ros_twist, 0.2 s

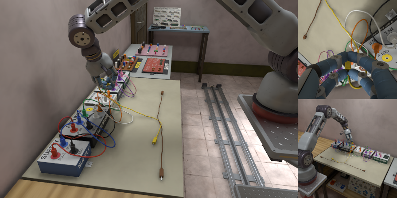R 896 -41 176, -12 -45 -89, 68 62 -40, 0, tips 18 -4 145, 18 5 145, -18 9 147, -18 -7 146. Base. Camera 659 655 514, 9 -86 -49, -99 -11 2

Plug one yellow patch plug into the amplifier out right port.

twist: {linear: {x: 0.075, y: 0.051, z: -0.013}, angular: {x: 0.01, y: -0.39, z: -0.61}}
gripper: {position: 0.000}
thumb: {thumb_x: 0.000, thumb_y: 0.000, thumb_z: 0.000}
index: {index_x: 0.000, index_y: 0.000, index_z: 0.000}
middle: {middle_x: 0.000, middle_y: 0.000, middle_z: 0.000}
ring: {ring_x: 0.000, ring_y: 0.000, ring_z: 0.000}
cmd_vel: {linear: {x: 0.000, y: 0.000}, angular: {z: 0.00}}
